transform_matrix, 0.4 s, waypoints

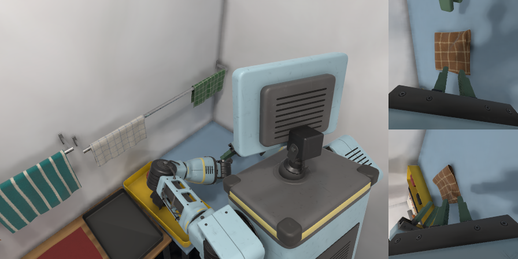R 500 -139 67, 22 70 -68, 3 -70 -71, 21. L 470 -9 62, 59 -3 -81, -80 4 -59, 24. Base. Camera -122 456 1099, 60 -39 -70, -52 -85 2
right matrix: 0.976 0.032 0.217 0.500 -0.133 -0.699 0.702 -0.139 0.174 -0.714 -0.678 0.067; gripper: 0.021
left matrix: -0.051 -0.804 0.592 0.470 -0.999 0.039 -0.032 -0.009 0.003 -0.593 -0.805 0.062; gripper: 0.024
base: 0.000 0.000 0.000

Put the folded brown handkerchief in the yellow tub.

right matrix: 0.869 -0.197 0.454 0.527 -0.464 -0.643 0.609 -0.175 0.172 -0.740 -0.650 0.143; gripper: 0.024
left matrix: 0.018 -0.910 0.414 0.507 -0.999 -0.032 -0.028 -0.015 0.039 -0.413 -0.910 0.074; gripper: 0.027
